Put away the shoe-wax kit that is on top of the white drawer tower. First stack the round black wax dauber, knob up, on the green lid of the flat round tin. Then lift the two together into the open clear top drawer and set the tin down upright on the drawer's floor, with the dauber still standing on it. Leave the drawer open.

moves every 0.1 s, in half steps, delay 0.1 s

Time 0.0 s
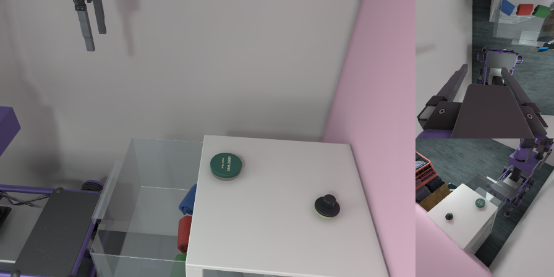C541 R431606461500600500492500400080e352528425

hold
R512504493499500498500
R532512479499500492500
R557522465499502486500
R574530454497502482500
R588536446496502480500
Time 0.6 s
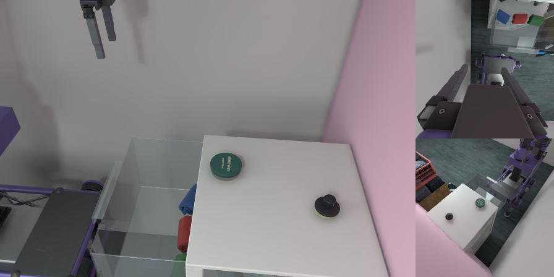C541 R440609455507600499492500400080e354528426

R591536443498502477500
R593534442498502477500
R593534442498502477500
R594536444497502475500
R591534443497502475500
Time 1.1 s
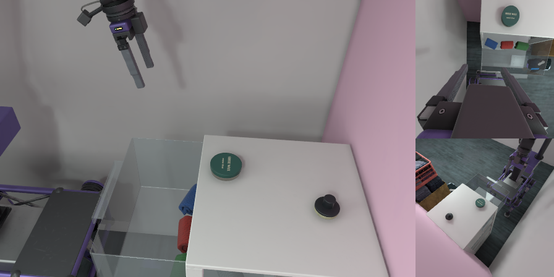C541 R465619440526596496490499401080e364531428

R591534443497502475500
R593534442498502477500
R593534442498502477500
R593532442497502475500
R592532444497502475500
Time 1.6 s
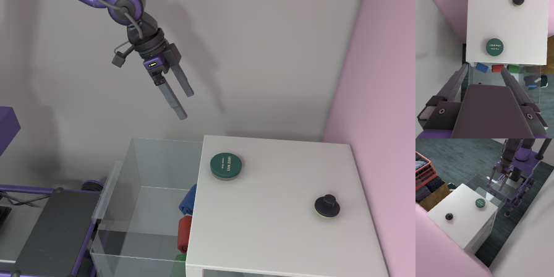C541 R488628426544590494488499401080e379536428

R592532444497502475500
R591534443496502478500
R591534443498502477500
R592534444498502477500
R591532443497502475500
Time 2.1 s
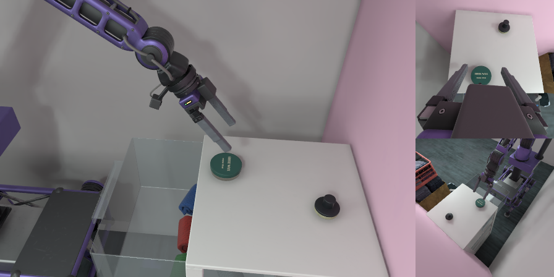C541 R515638408563577490485499401080e396545424

R593532446497502475500
R592532444497502475500
R590532445498502477500
R590532445498500477500
R588530446498500477500
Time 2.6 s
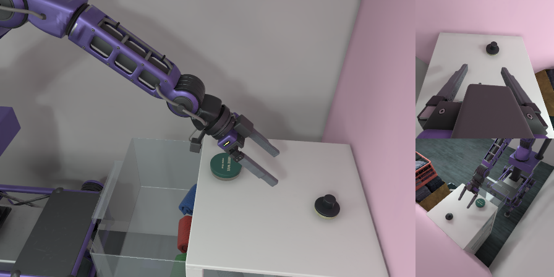C541 R539646393577563486483499401080e413562415

R585528449498502477500
R570524460499502481500
R549518472499500486500
R528508483499500492500
R513502495
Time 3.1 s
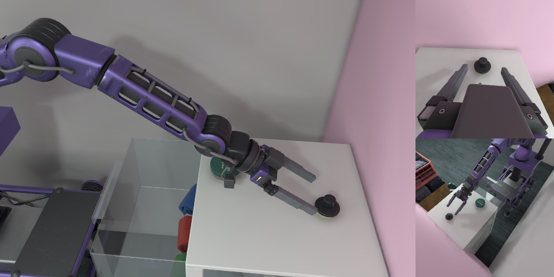C541 R557653382586549484482500402080e424583406

hold
hold
R501500502500500500472
R513506501
R527512502
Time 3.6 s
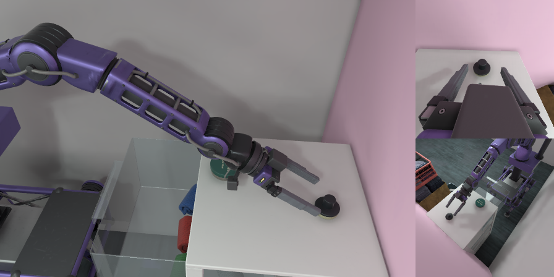C541 R558653381586549484482500402078e425585405

R536518503500498500500
R538516504
R532516500
R524512501
R512506497
